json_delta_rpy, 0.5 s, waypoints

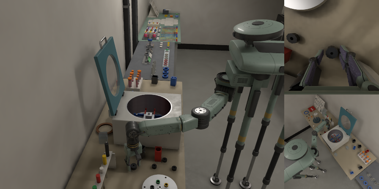R 745 438 30, 0 0 -100, 87 50 0, 48. Base. Camera 579 1344 1036, 11 -85 -52, -99 -12 0

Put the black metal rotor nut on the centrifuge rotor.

{"arm": {"position": {"x": -0.1, "y": 0.1, "z": -7.1}, "rotation": {"roll": 0.1, "pitch": -0.1, "yaw": 0.0}, "grip": 0.18}}
